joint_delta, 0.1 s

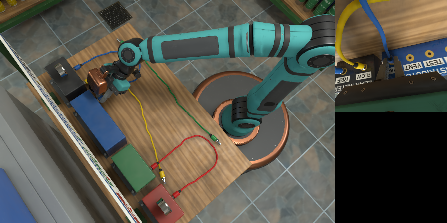R joints 53 -3 117 46 42 -73, 531 -452 49, 69 -11 -72, 16 99 0, 15. Camera 693 -75 990, -29 -16 -94, -67 74 8

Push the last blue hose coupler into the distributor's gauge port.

R498500498490500508523
